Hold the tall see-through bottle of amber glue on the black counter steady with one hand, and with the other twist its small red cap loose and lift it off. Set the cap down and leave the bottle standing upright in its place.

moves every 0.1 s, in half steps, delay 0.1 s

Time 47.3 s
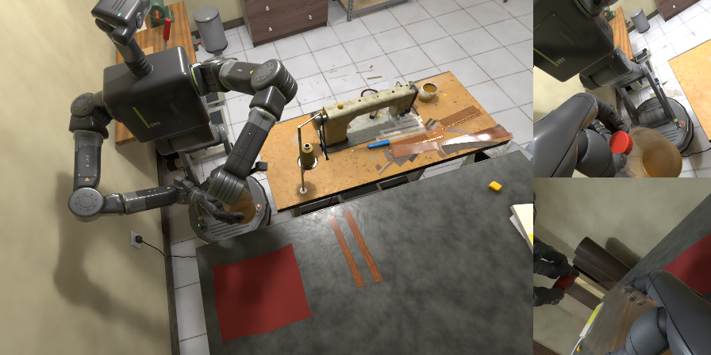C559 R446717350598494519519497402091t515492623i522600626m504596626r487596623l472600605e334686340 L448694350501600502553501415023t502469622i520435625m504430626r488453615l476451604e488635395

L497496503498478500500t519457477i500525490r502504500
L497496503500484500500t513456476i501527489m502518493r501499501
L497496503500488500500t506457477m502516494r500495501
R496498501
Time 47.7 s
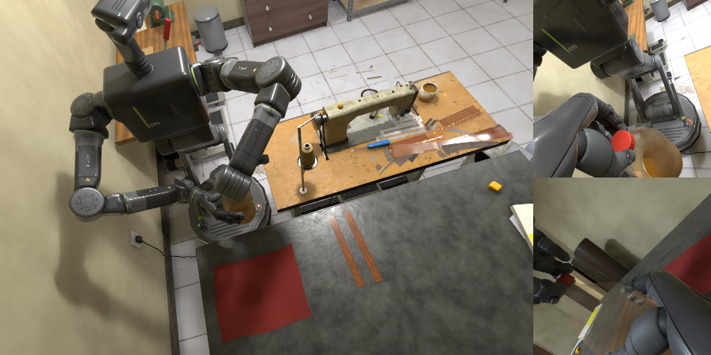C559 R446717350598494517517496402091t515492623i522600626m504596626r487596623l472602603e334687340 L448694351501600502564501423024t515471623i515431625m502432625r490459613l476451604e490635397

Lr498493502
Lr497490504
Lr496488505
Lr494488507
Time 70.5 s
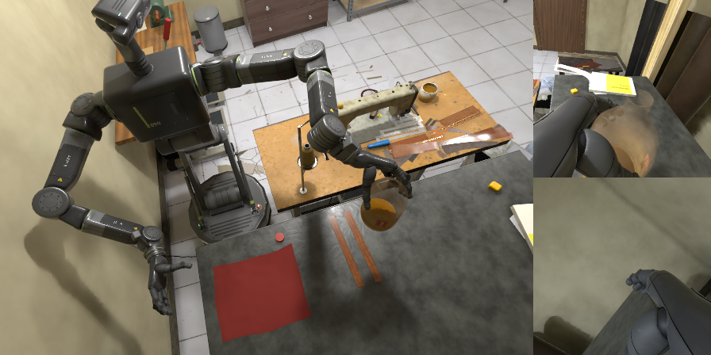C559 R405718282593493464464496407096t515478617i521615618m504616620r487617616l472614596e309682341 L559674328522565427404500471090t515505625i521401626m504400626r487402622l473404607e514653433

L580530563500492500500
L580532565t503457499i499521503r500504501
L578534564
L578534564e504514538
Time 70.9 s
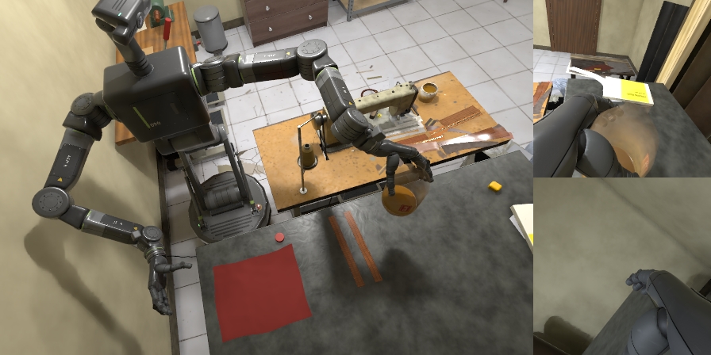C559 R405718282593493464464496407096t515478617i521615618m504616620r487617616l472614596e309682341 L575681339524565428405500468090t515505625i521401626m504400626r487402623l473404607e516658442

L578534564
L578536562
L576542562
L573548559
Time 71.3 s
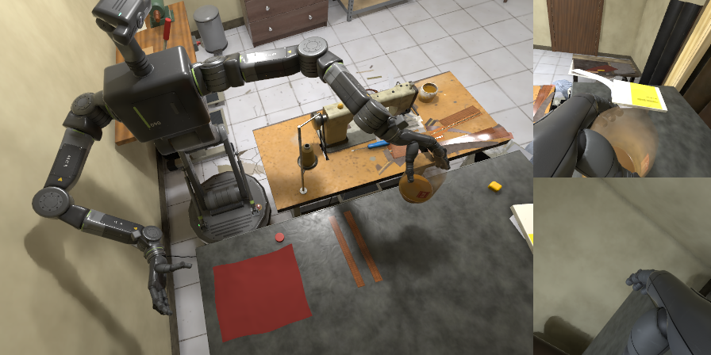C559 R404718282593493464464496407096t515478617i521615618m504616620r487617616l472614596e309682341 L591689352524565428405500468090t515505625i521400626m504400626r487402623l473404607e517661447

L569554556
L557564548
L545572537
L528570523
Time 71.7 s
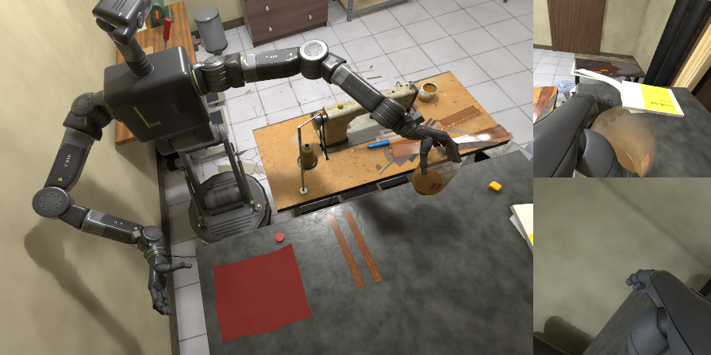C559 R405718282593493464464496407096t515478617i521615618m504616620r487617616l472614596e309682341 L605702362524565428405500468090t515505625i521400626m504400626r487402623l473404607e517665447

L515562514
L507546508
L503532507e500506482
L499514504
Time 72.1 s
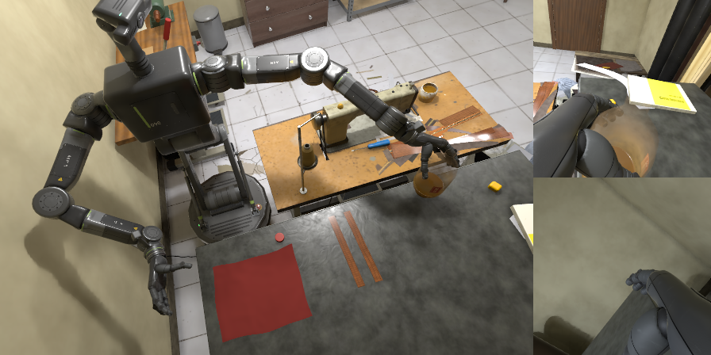C559 R405718282593493464464497407096t515478617i521615618m504616620r487617616l472614596e309682341 L609715364524565428405500468090t515505625i521400626m504400626r487402623l473404607e517668443

L497500503
Lt502458500
L495496503500500500500
hold
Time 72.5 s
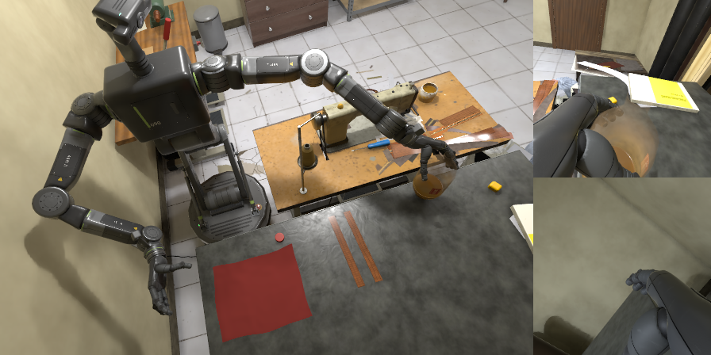C559 R404718282593493464464496407096t515478617i521615618m504616620r487617616l472614596e309682341 L610717365524565428405500468090t515505625i521401626m504400626r487402623l473404607e517668442

hold
L494506499
L490514498
L491518496
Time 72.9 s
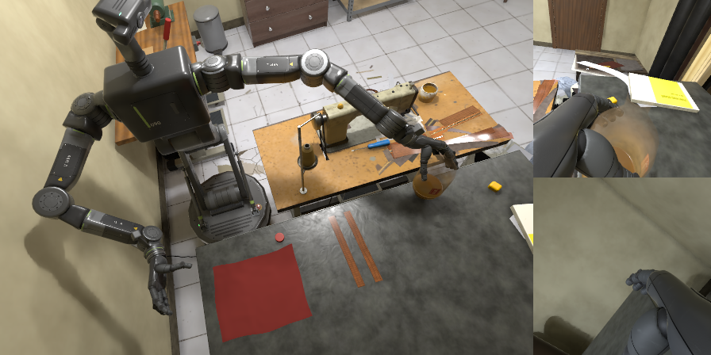C559 R405718282593493464464496407096t515478617i521615618m504616620r487617616l472614596e309682341 L609719364524565428405500468090t515505625i521401626m504400626r487402623l473404607e517668442

L492514498
L494510501
L495504503
L497500503
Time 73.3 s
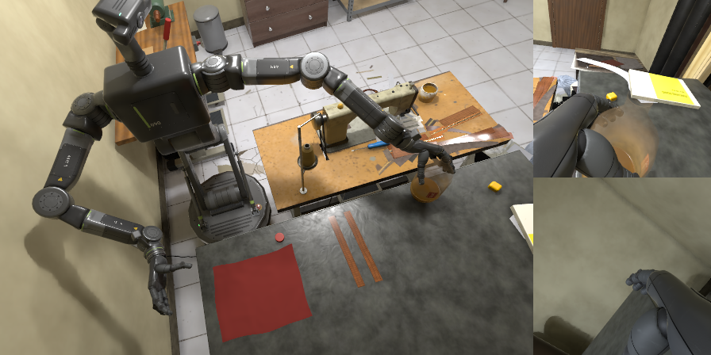C559 R405718282593493464464497407096t515478617i521615618m504616620r487617616l472614596e309682341 L609721364524565428405500468090t515505625i521401626m504400626r487402623l473404607e516669441

L497502503
L498502502
hold
Lt500458500i499520503
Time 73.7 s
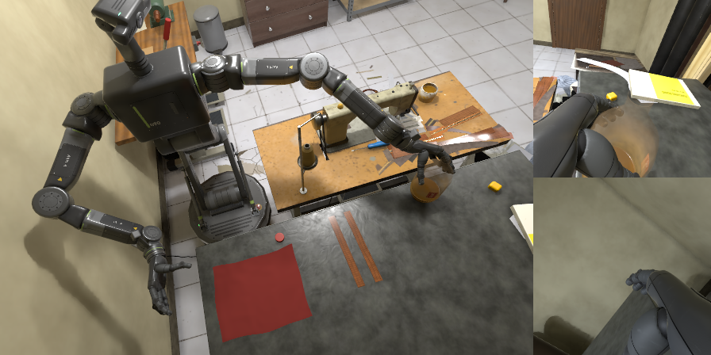C559 R404718282593493464464496407096t515478617i521615618m504616620r487617616l472614596e309682341 L609722364525565428405500468090t515506625i521401626m504400626r487402623l473404607e516669440

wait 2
L498502502t500479502i499510502m500508501r500502500l500499500
Lt501500500i500501500m500500501r499500500l500499500
Lt500501500i500499500m500499500r500499500
Lt500500501i500499500m500498500r500498500l500499499
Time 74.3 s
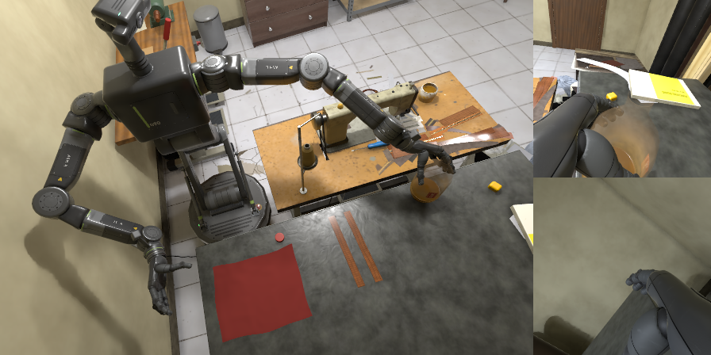C559 R404718282593493464464496407096t515478617i521615618m504616620r487617616l472614596e309682341 L609722364525565428405500468096t516510624i522398625m504399626r487401623l473404607e516670440

Lt499499501i499499500m500498500r500497500l500497499
Lt500498501i499500500m500497500r500497500l500496498
Lt500503498i499495497m500492497r500491498l500491496
Lt499509494i499489492m500487493r500487494l499484490
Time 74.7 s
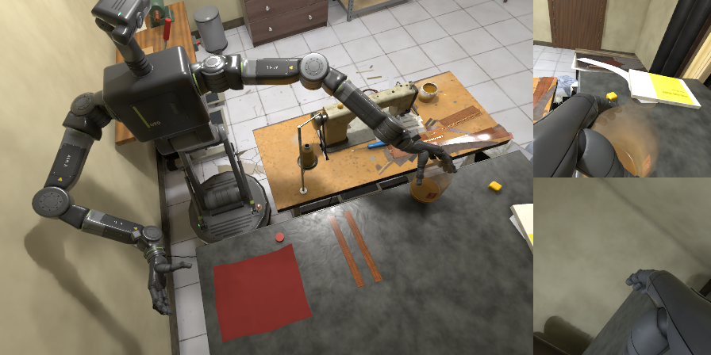C559 R404718282593493464464496407096t515478617i521615618m504616620r487617616l472614596e309682341 L609722364525565428405500468096t516515622i522394624m504396626r487398623l473403606e516670440

L498500502t497512492i499485490m500489494r501488494l499485490
Lt499508495i500492496m500493496r501491495l499490493
Lt500502499i500499500l499494495
Lt501499501r500498499l499496497
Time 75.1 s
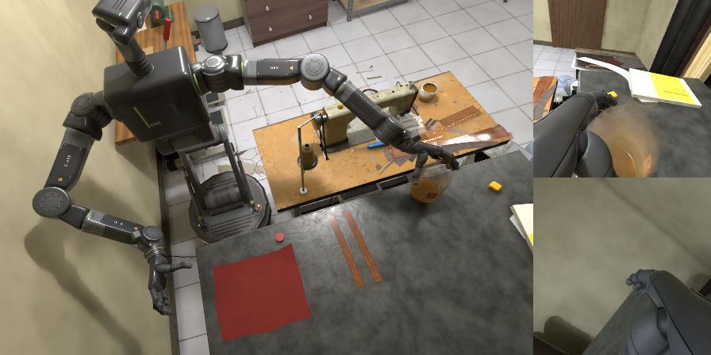C559 R405718282593493464464496407096t515478617i521615618m504616620r487617616l472614596e309682341 L609723364524565428405500468096t514525616i521381616m504383619r488384616l473390598e516670440

Ll499496497
hold
hold
hold
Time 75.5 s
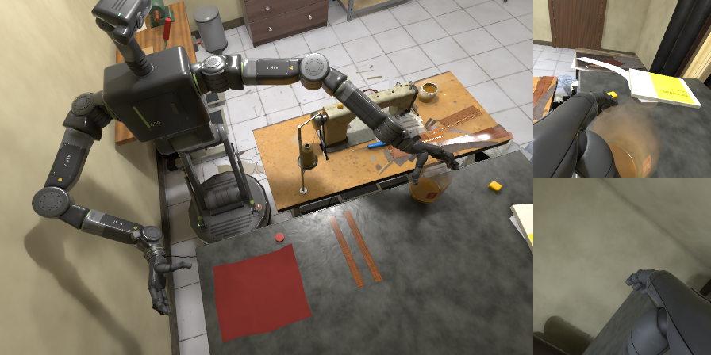C559 R404718282593493464464496407096t515478617i521615618m504616620r487617616l472614596e309682341 L609722364524565428405500468096t515523617i521383617m504383619r488383615l472386595e516670440

hold
hold
L493494503
L491494502
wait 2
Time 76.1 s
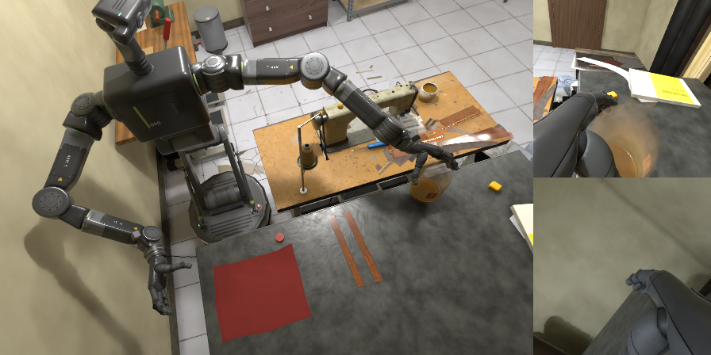C559 R404718282593493464464496407096t515478617i521615618m504616620r487617616l472614596e309682341 L608722364524565428405500468096t515523617i521383617m504383619r488383615l472386595e516669441

hold
L494484507
L493470515
L491454523
L488440528
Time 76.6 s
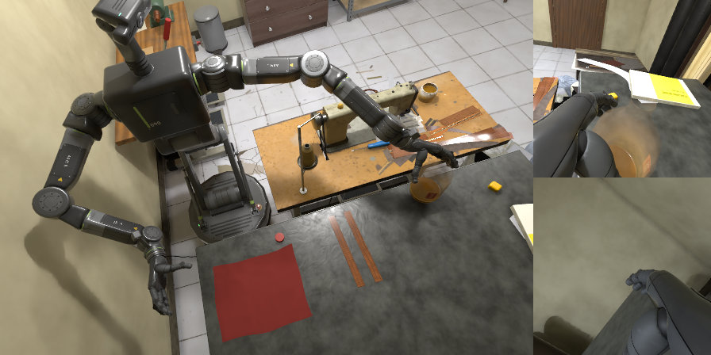C559 R405718282593493464464497407096t515478617i521615618m504616620r487617616l472614596e309682341 L607717366525565428405500468096t515523617i521383617m504383619r488383615l472386595e517668446

L486424534
L486412536
L484404535
L484406533
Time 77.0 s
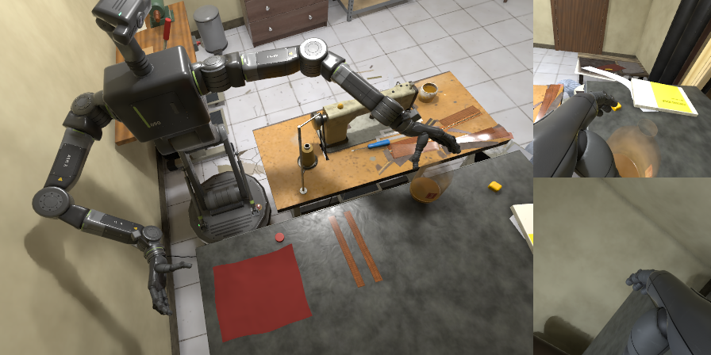C559 R404718282593493464464496407096t515478617i521615618m504616620r487617616l472614596e309682341 L605703372525565428405500468096t515523617i521383617m504383619r488383615l472386595e516666458

L488424528
L491444521
L495468511
hold
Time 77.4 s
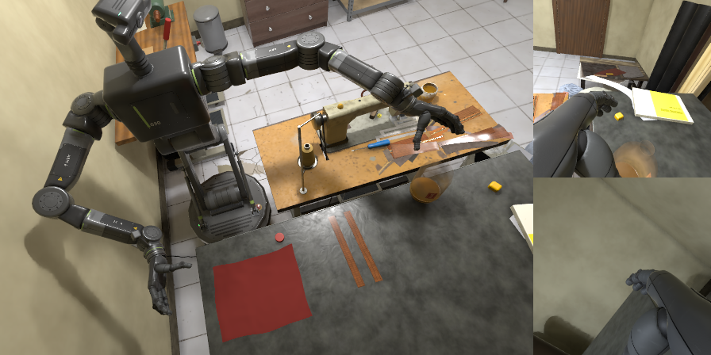C559 R404718282593493464464496407096t515478617i521615618m504616620r487617616l472614596e309682341 L604689377524565428405500468096t515523617i521383617m504383619r488383615l472386595e515666463

L498496502
hold
hold
hold
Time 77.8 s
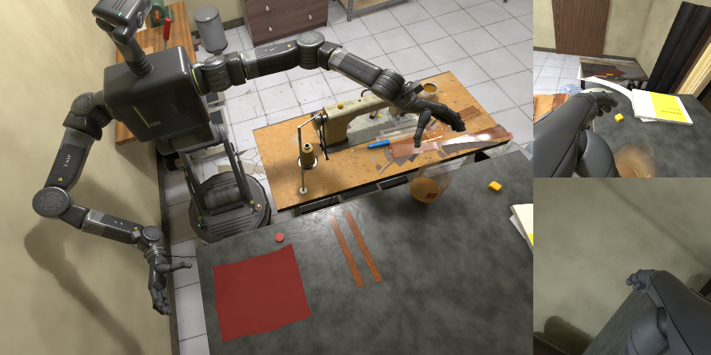C559 R405718282593493464464496407096t515478617i521615618m504616620r487617616l472614596e309682341 L604689377524565428405500468096t515523617i521383617m504383619r488383615l472386595e515666463

hold
hold
hold
hold
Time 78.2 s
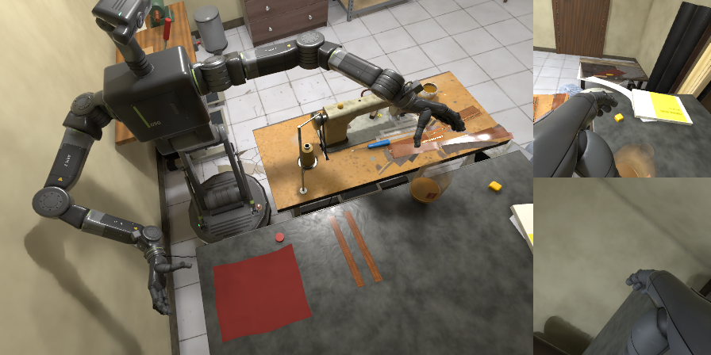C559 R405718282593493464464496407096t515478617i521615618m504616620r487617616l472614596e309682341 L604689377524565428405500468096t515523617i521383617m504383619r488383615l472386595e515666463

done
